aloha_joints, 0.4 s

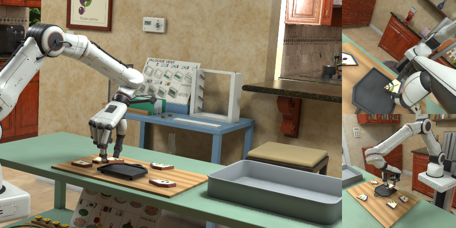R joints -6 36 81 -52 126 124, 556 4 73, -2 -1 -100, -95 -31 2, 29, tips 22 32 177, 21 100 177, 9 64 89, -14 61 79, -31 59 72. Torso joints 463. Base. Camera -643 -1550 569, 68 71 -17, 73 -68 6
[-0.108, 0.622, 1.407, -0.912, 2.205, 2.173, 0.21, 0.022, 0.032, 0.177, 0.021, 0.100, 0.177, 0.009, 0.064, 0.089, -0.014, 0.061, 0.079, -0.031, 0.059, 0.072, 0.463, 0.000, 0.000, 0.000]

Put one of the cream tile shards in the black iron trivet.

[-0.109, 0.632, 1.397, -0.914, 2.217, 2.160, 0.10, 0.022, 0.048, 0.174, 0.023, 0.085, 0.174, 0.009, 0.064, 0.089, -0.014, 0.061, 0.079, -0.030, 0.059, 0.073, 0.463, 0.000, 0.000, 0.000]
